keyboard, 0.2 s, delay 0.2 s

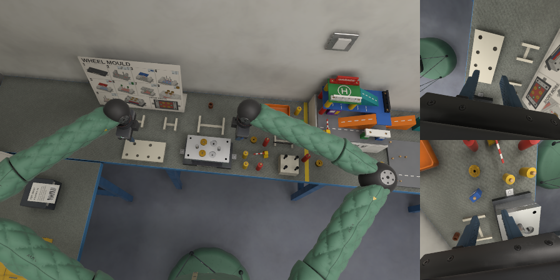R 122 1111 451, -9 100 1, -11 0 -99, 44. L -318 1076 429, 1 100 0, 10 0 99, 42. Base. Camera 1248, 0 94 35, 100 0 0

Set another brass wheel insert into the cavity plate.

R> d25 f24 w4 l2
